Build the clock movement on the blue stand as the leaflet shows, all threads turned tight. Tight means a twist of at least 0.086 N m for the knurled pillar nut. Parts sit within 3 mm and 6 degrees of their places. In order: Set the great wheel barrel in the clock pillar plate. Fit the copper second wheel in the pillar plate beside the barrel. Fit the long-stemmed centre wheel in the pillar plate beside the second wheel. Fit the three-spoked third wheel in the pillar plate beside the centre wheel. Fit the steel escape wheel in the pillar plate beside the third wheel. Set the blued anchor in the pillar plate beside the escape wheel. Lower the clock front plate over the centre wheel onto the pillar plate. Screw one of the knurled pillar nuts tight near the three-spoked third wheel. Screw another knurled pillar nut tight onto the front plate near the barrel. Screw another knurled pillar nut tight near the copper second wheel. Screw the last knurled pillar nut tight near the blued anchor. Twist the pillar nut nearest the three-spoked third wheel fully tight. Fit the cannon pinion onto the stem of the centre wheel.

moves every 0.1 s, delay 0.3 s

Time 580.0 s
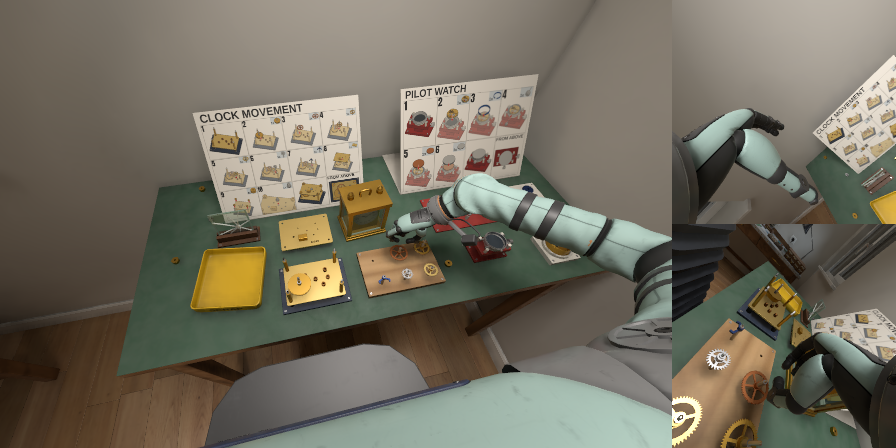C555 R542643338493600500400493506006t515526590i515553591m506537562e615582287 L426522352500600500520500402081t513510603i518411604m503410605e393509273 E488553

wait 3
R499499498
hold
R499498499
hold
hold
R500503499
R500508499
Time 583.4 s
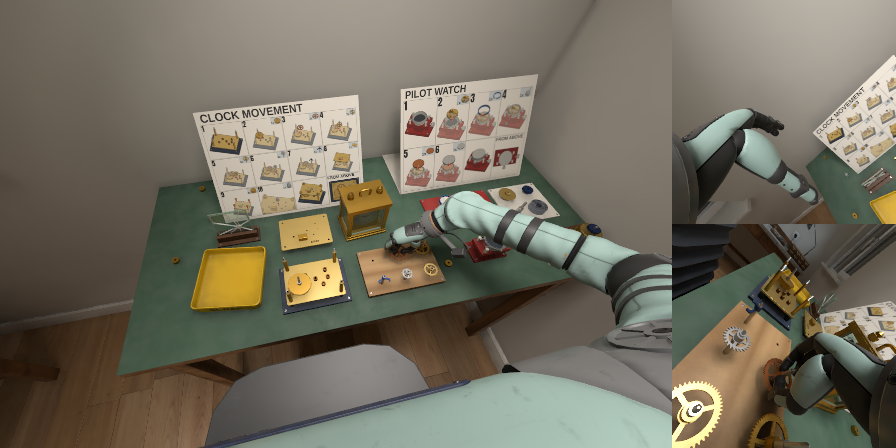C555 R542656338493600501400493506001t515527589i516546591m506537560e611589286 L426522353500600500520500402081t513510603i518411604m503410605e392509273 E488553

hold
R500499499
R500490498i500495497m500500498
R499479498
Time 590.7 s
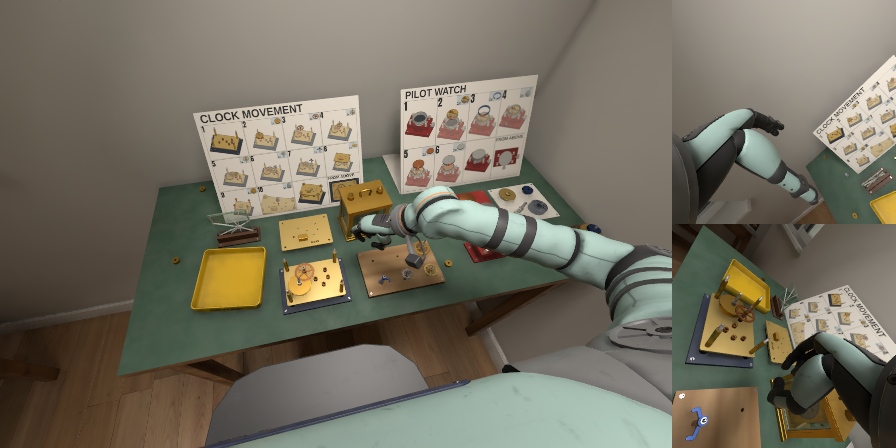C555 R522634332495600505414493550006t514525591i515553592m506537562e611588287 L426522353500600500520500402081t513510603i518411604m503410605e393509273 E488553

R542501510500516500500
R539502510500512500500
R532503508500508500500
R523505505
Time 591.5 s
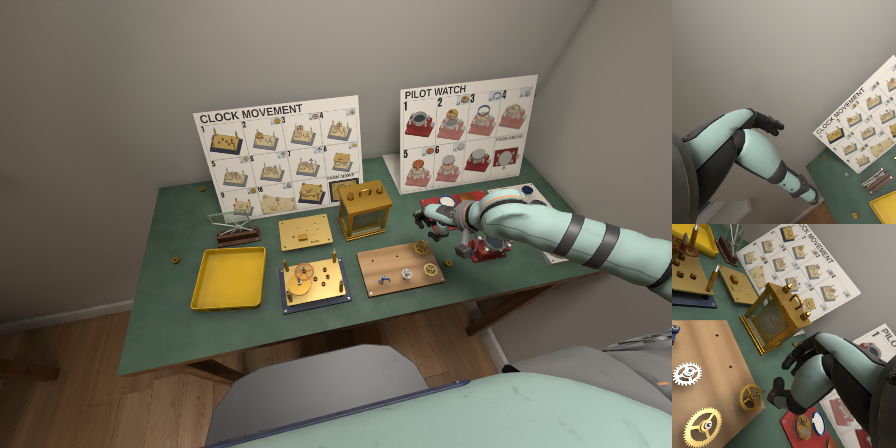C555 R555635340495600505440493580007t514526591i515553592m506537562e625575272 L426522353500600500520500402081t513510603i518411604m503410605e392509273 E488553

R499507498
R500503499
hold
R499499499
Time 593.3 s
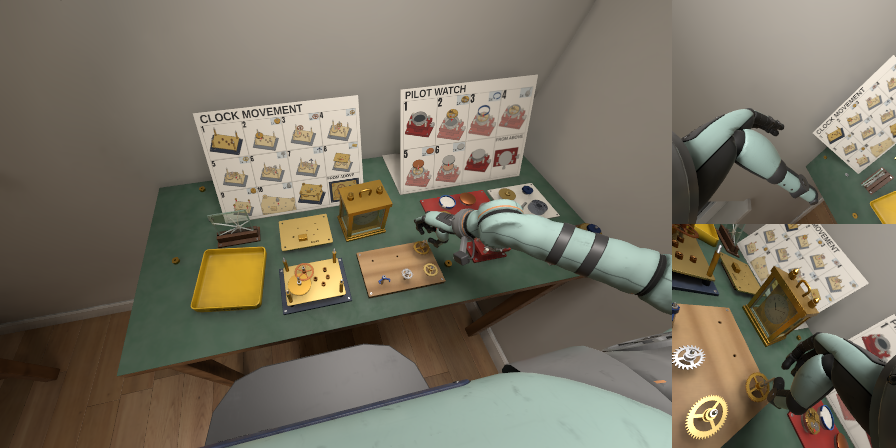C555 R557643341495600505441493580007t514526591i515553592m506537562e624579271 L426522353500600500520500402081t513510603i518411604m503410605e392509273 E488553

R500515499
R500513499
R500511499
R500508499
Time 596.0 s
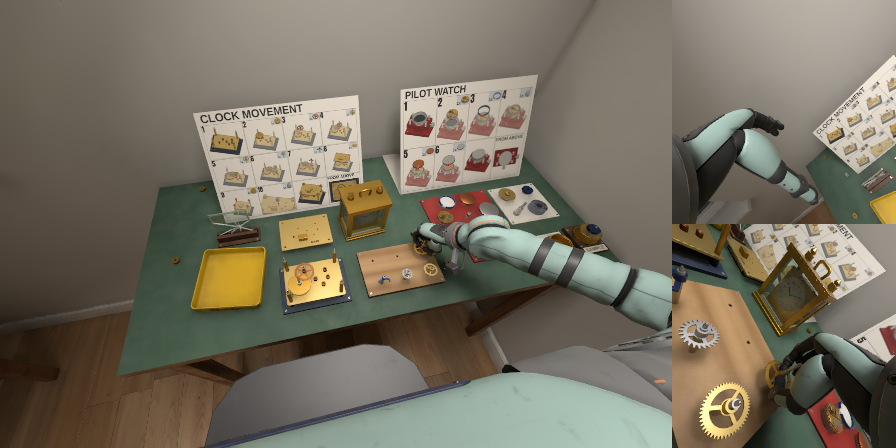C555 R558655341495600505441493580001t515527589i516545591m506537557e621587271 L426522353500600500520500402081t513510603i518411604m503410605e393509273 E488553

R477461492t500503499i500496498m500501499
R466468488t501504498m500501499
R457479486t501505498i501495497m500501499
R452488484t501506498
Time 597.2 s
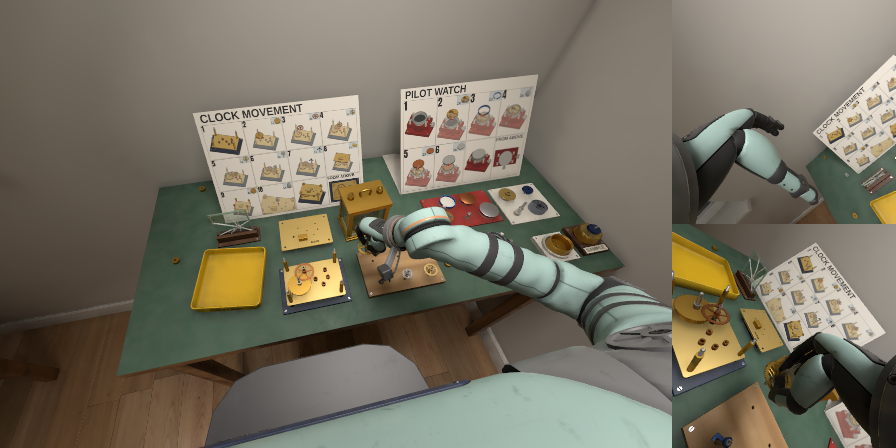C555 R519632329496600505441493580001t514528590i516545592m506538553e601602283 L426522353500600500520500402081t513510603i518411604m503410605e393509273 E488553

R469503489
R478505492
R488509495t501506498i501494497
R496512497t501504499i501496498
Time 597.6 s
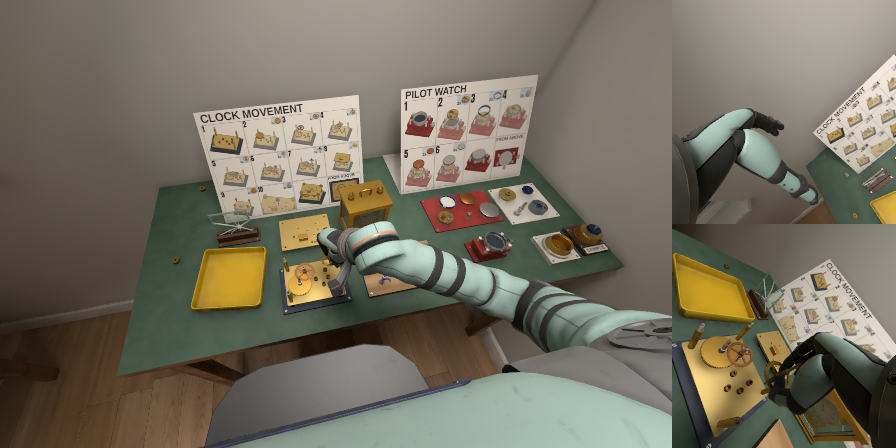C555 R496633322496600505441493580001t514528590i516545592m506538553e582612286 L426522352500600500520500402081t513510603i518411604m503410605e393509273 E488553

R500511499t501503499m500500501
R501508499m500499502
R501505499
R500502499m500499502
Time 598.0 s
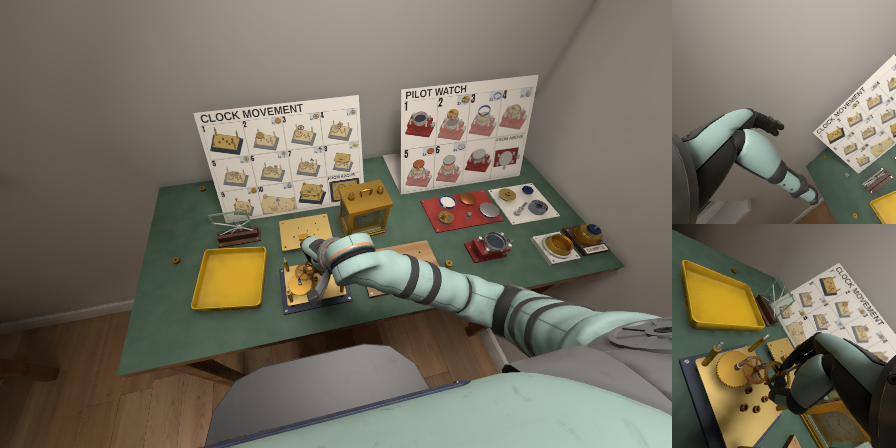C555 R489637320496600505441493580001t514528590i516545592m506538553e576614285 L426522352500600500520500402081t513510603i518411604m503410605e393509273 E488553

hold
hold
R501499499
hold
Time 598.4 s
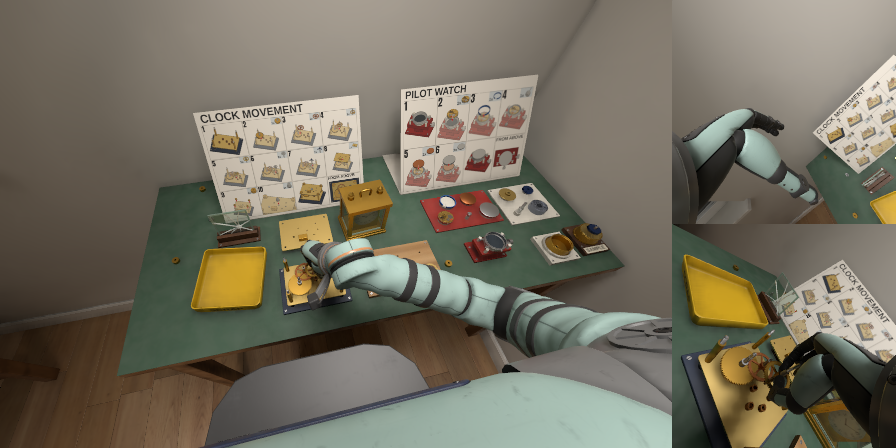C555 R489640320496600505441493580001t515527591i516545592m506537555e576615284 L426522353500600500520500402081t513510603i518411604m503410605e393509273 E488553

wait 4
R501499500
hold
hold
R501498499
hold
R501499499
R500502499
R500505500499500501500
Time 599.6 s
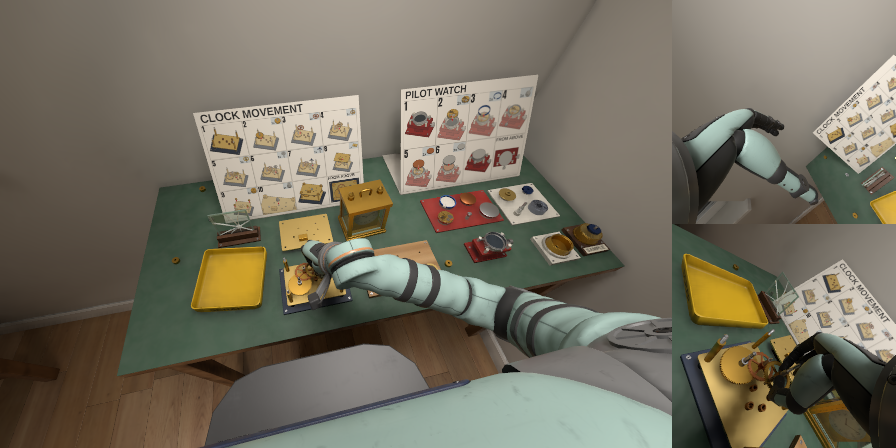C555 R489641320496600505441493580001t515527591i516545592m506537556e577615284 L426522353500600500520500402081t513510603i518411604m503410605e393509273 E488553

R501506500498500501500
R501507500498500501500
R501508500
R501508499499500501500
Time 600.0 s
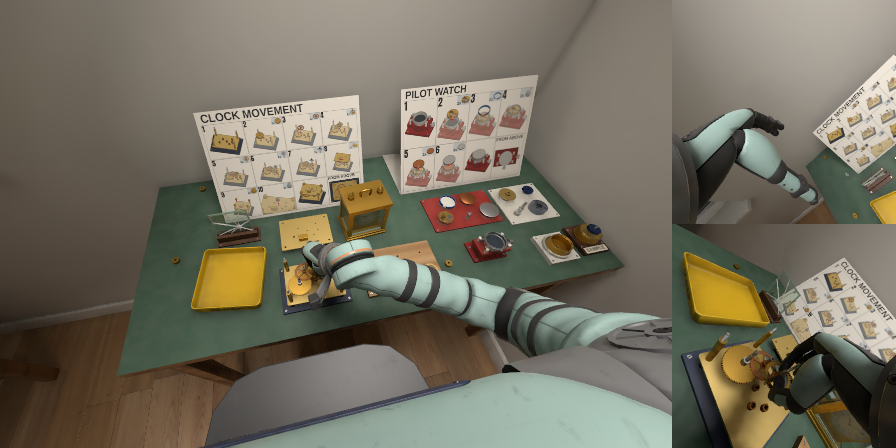C555 R489642320495600504441494580001t515527591i516545592m506537556e577615284 L426522353500600500520500402081t513510603i518411604m503410605e393509273 E488553

R500507499
R500506499
R501504499
R501502499
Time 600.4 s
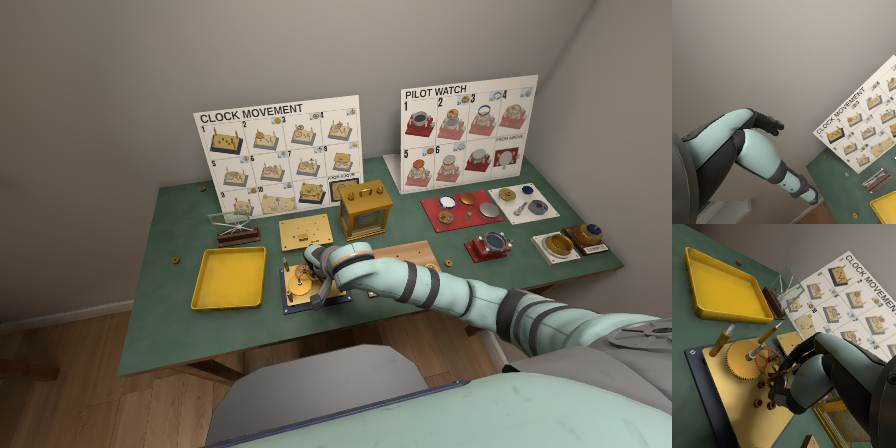C555 R489646320494600502441494581001t515527591i516545592m506537556e578615283 L426522353500600500520500402081t513510603i518411604m503410605e393509273 E488553

hold
hold
Rt500503499i500497499
Rt500501500i500499500
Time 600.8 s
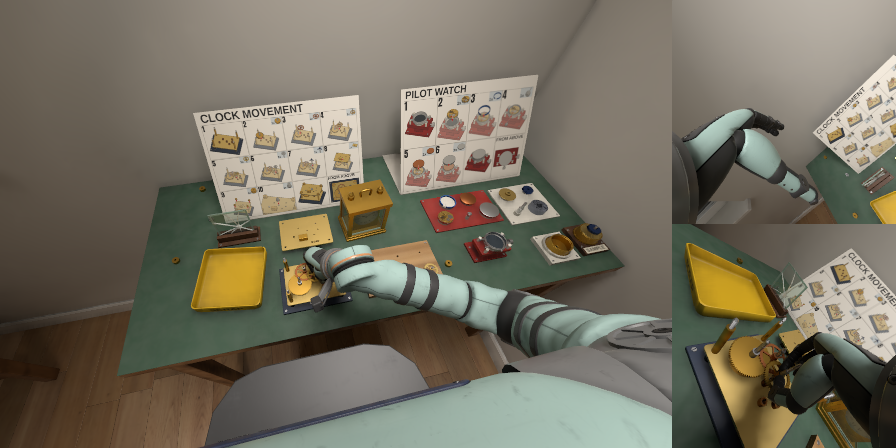C555 R489648320493600502441494581001t515528590i516545592m506537556e578615283 L426522353500600500520500402081t513510603i518411604m503410605e393509273 E488553

Rt500499500i500501500
Rt500498500
Rt500498500i500502500
Rt500497500i500503500
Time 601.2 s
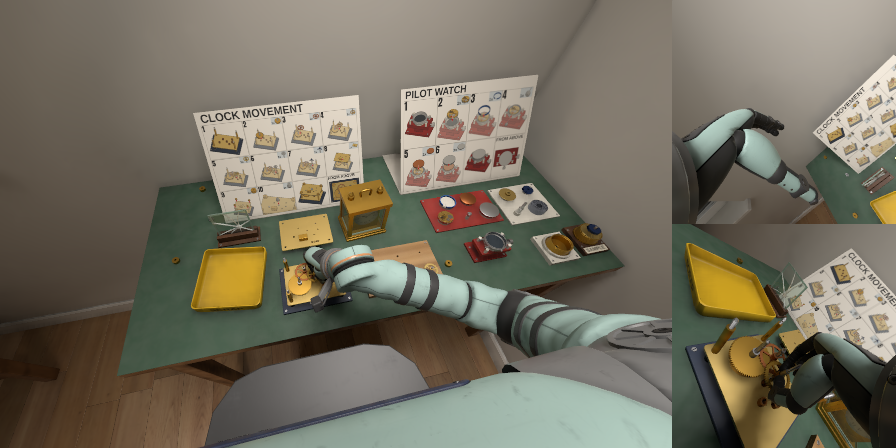C555 R489648320494600502441494581001t515527591i516545592m506537556e578615283 L426522353500600500520500402081t513510603i518411604m503410605e393509273 E488553

Rt500495501i499507500m500500501
Ri499508499m500500504
Rt500496500m500500505
Ri499504500
R500498499t500502500i500500501m500500503e501498504
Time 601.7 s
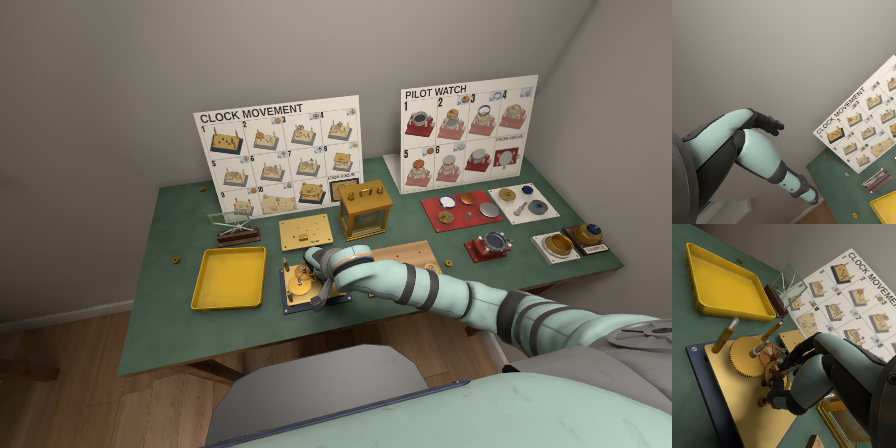C555 R489649320494600502441494581005t515525590i516548592m506537556e578615283 L426522353500600500520500402081t513510603i518411604m503410605e393509273 E488553

R500490499t500501500i500499500
R501480499t500504499i501496499m499500500
R503473499t500506498i501494498m500500497
R507471500500501500500t500502500i499500500m500500501
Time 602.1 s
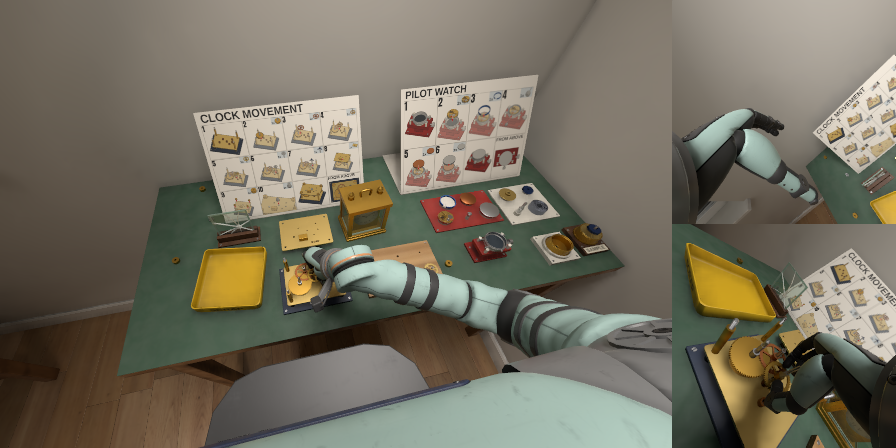C555 R489648320494600502441494581012t515521590i515555591m506537561e578615283 L426522353500600500520500402081t513510603i518411604m503410605e393509273 E488553

R519476501500503500500t500501500i500499500m500500501
R532483501500505500500t500500501i499502501
R542490502501506499500i500501501m500500501e534491491
R548495503501507499500e540487488
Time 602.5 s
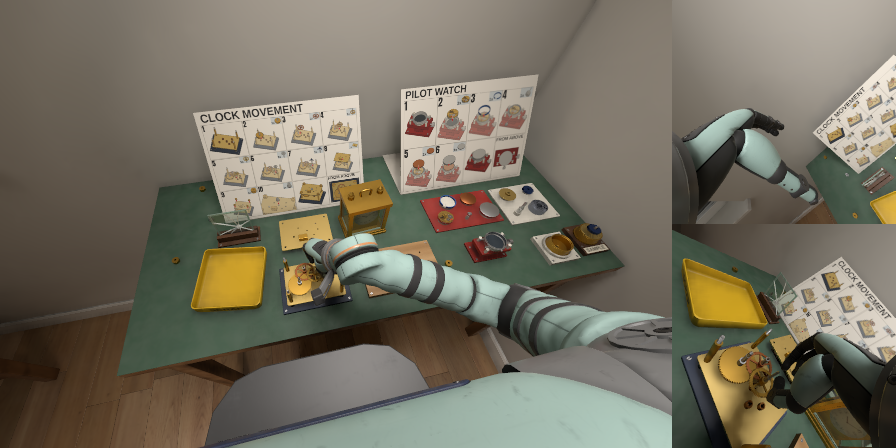C555 R490640320493600502441494581005t515526589i516551590m505536560e578614285 L426522352500600500520500402081t513510603i518411604m503410605e393509273 E488553

R550498503501508499500
R550499502501508499500
R550499502501507499500
R549500502501507499500
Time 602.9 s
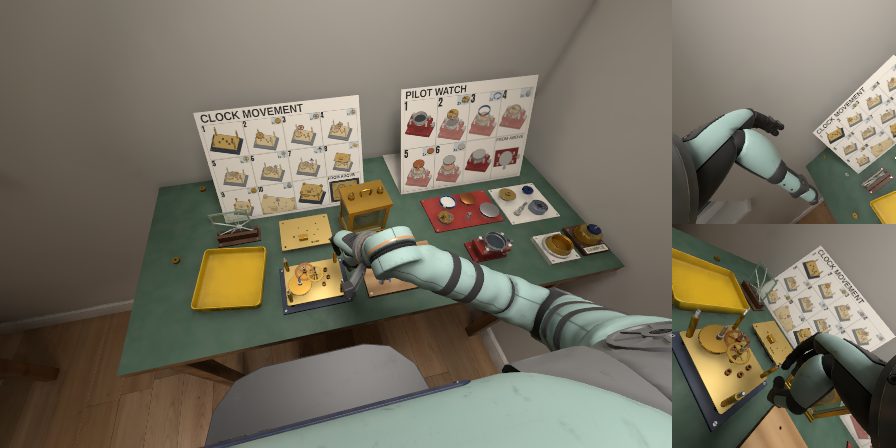C555 R508634321494600503449494586005t515526590i515552592m505536562e592610281 L426522352500600500520500402081t513510603i518411604m503410605e393509273 E488553

R549500503501508499500
R549499503500508499500
R548499502500508499500
R545500502501507498500e527466482
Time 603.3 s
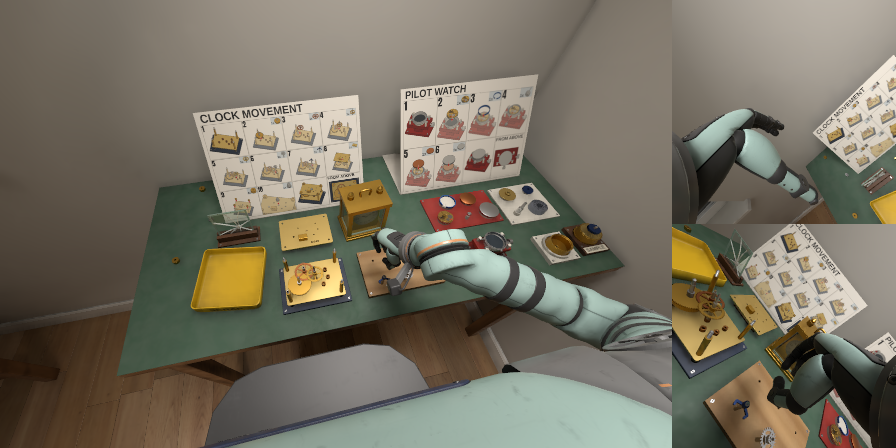C555 R527633322495600505457493590005t515526590i515553592m505536562e610601271 L426522353500600500520500402081t513510603i518411604m503410605e393509273 E488553

R538500502501505498500e521469486
R529501501e513478488
R518504500500501500500e507488491
R510508500500501500500
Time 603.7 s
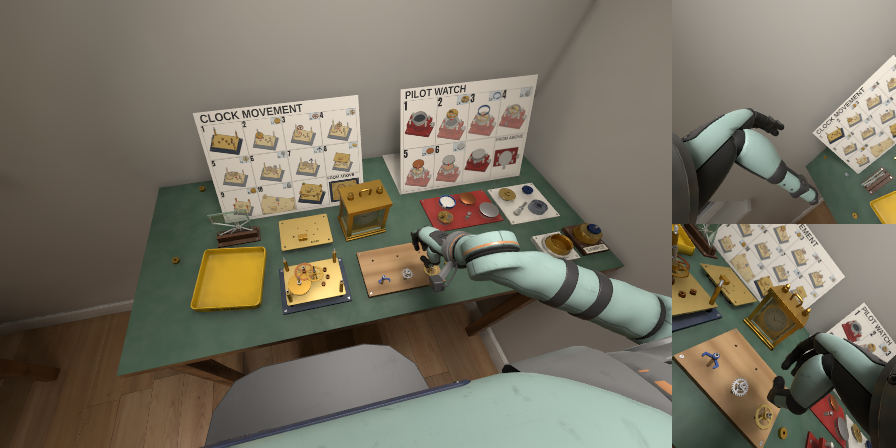C555 R551634324497600506469493595005t515526590i515553592m505536562e623586261 L426522353500600500520500402081t513510603i518411604m503410605e392509273 E488553

R505512500
R501515499
R500513499
R499508499
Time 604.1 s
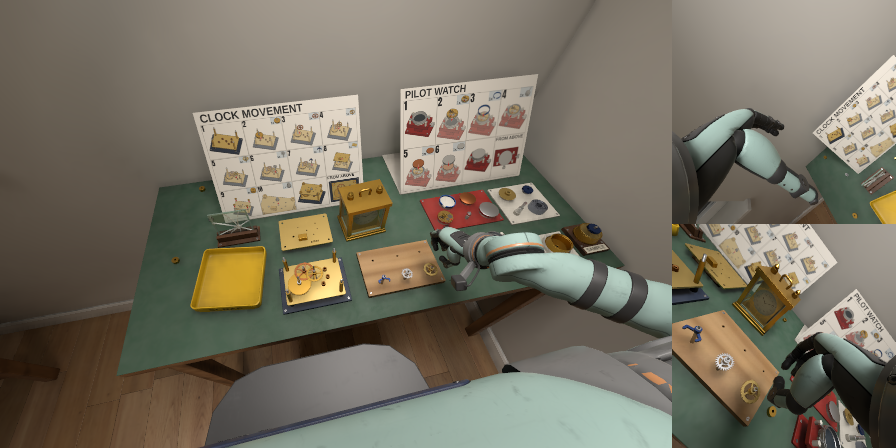C555 R560636325498600506472493596005t515526590i515553592m505536562e627580257 L426522353500600500520500402081t513510603i518411604m503410605e393509274 E488553

R499504499
R499501499
hold
R500499499
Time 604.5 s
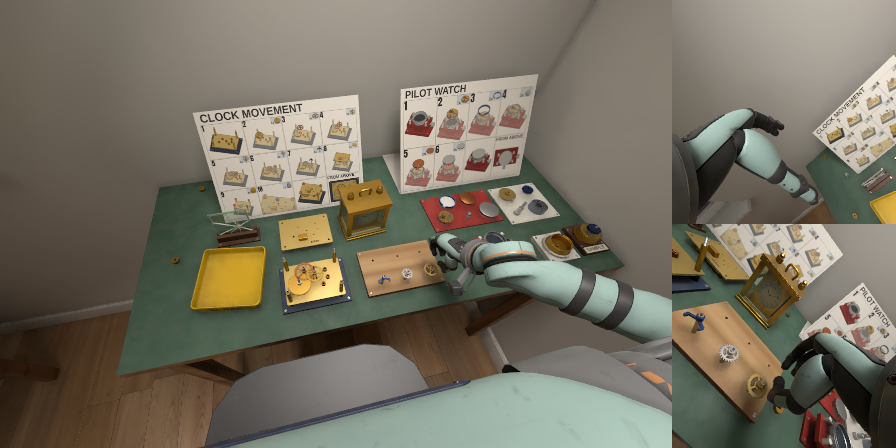C555 R560642325498600506472493596005t515526590i515553592m505536562e626584255 L426522353500600500520500402081t513510603i518411604m503410605e393509273 E488553

hold
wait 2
R500502499
R500506498
R500510498
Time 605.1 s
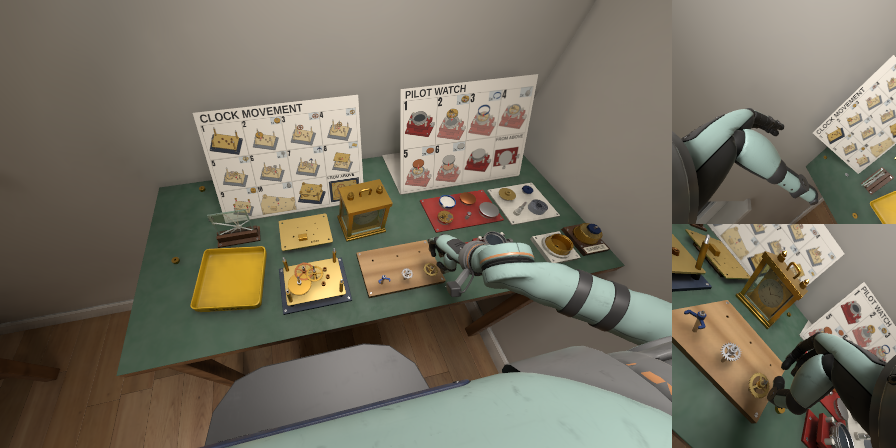C555 R560643325498600506472493596005t515526590i515553592m505536562e625584255 L426522353500600500520500402081t513510603i518411604m503410605e393509273 E488553

R500513499
R500514499
R500513499
R500510499
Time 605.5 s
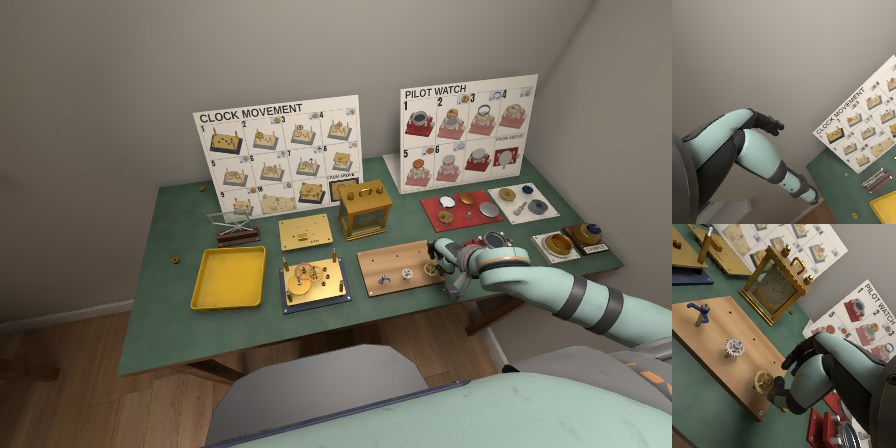C555 R560647325498600506472493596005t515526590i515553592m505536562e625586254 L426522353500600500520500402081t513510603i518411604m503410605e393509273 E488553

R500507499
R500505499
R500503499
hold
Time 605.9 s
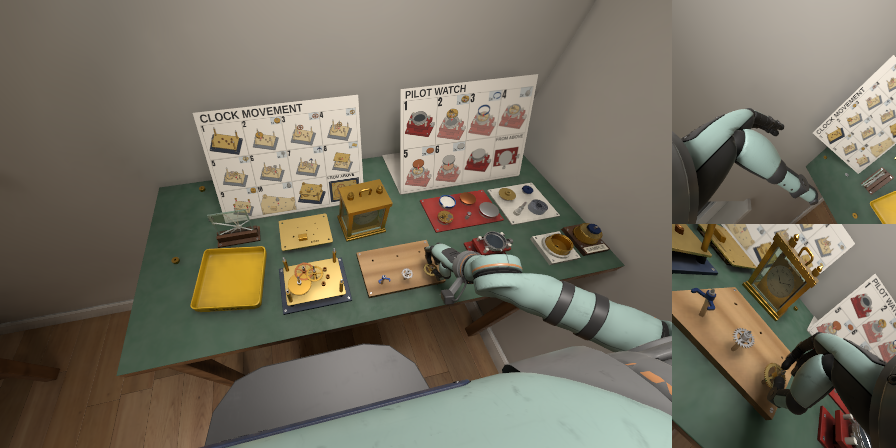C555 R561652325498600506472493596005t515526590i515553592m505536562e623590253 L426522353500600500520500402081t513510603i518411604m503410605e393509273 E488553

Rt500499501
Rt500501501i500498501
R500501499t500504501i500496501
hold
